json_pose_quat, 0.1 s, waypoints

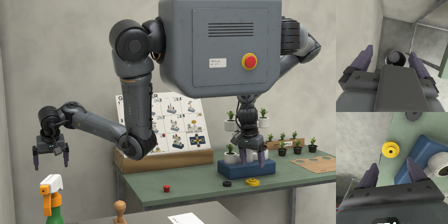R 357 -330 91, 10 -18 -98, 87 50 0, 72. L 448 460 151, 43 0 -90, 0 -100 0, 94. Base. Camera -1157 541 624, 93 -31 -18, -32 -95 -2
{"right": {"position": [0.357, -0.330, 0.091], "rotation": [0.092, 0.500, 0.860, -0.053], "gripper": 0.072}, "left": {"position": [0.448, 0.460, 0.151], "rotation": [0.001, -0.975, -0.001, -0.222], "gripper": 0.094}, "base": [0.000, 0.000, 0.000]}

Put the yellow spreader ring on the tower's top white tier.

{"right": {"position": [0.357, -0.331, 0.066], "rotation": [0.092, 0.501, 0.859, -0.051]}}
